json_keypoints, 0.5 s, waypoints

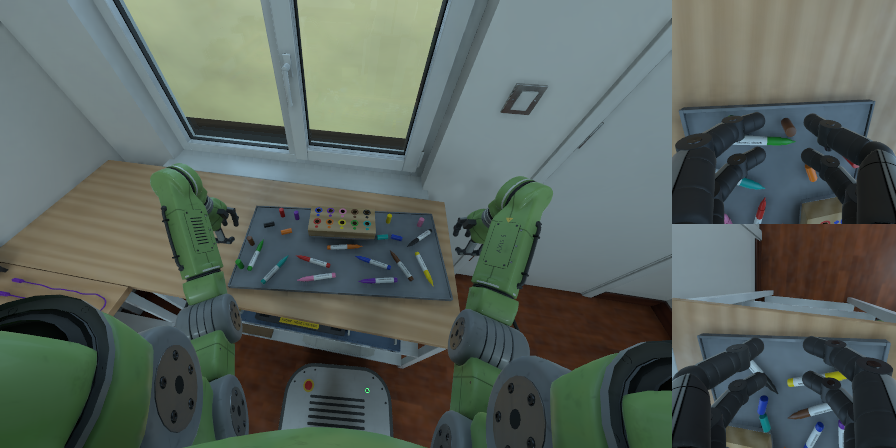R 520 -360 134, 21 0 -98, -98 0 -21, 34, tips 18 -25 146, 18 25 147, -18 25 147, -18 -25 147. L 508 380 135, 21 0 -98, 98 0 21, 34, tips 18 25 147, 18 -25 147, -18 -25 147, -18 25 147. Base. Camera 108 5 733, 60 4 -80, 7 -100 0
{"right": {"points": [495.4, -359.8, 251.8, 546.9, -359.6, 140.1, 493.6, -359.4, 128.8], "thumb": [18.4, -25.2, 146.4], "index": [18.4, 25.2, 146.8], "middle": [-18.4, 25.3, 146.8], "ring": [-18.4, -25.3, 146.8]}, "left": {"points": [483.6, 379.9, 252.4, 534.8, 380.0, 140.5, 481.8, 379.9, 129.3], "thumb": [18.4, 25.1, 146.6], "index": [18.4, -25.1, 146.9], "middle": [-18.4, -25.1, 146.9], "ring": [-18.4, 25.1, 146.7]}, "base": [0.0, 0.0, 0.000]}

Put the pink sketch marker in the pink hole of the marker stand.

{"right": {"points": [495.0, -360.2, 250.8, 546.8, -360.0, 139.1, 493.0, -359.9, 127.7], "thumb": [18.4, -25.7, 146.5], "index": [18.4, 25.6, 146.9], "middle": [-18.4, 25.6, 146.9], "ring": [-18.4, -25.6, 146.9]}, "left": {"points": [462.7, 200.3, 217.7, 495.6, 209.3, 99.4, 441.7, 201.3, 96.4], "index": [18.4, -25.5, 146.9], "middle": [-18.4, -25.5, 146.9], "ring": [-18.4, 25.6, 146.9]}, "base": [-0.1, 0.0, 0.000]}
